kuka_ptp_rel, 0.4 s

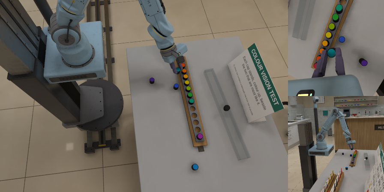R joints -6 31 -28 126 -102 10 -43, 506 -208 91, 32 -48 -82, -84 -55 0, 21. Torso joints 524. Base. Camera 320 -659 837, 4 42 -91, 99 -13 -2

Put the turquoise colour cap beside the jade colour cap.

PTP_REL {A1 11.24, A2 2.66, A3 5.44, A4 -8.21, A5 26.15, A6 2.35, A7 -27.96}
GRIP(0.0)
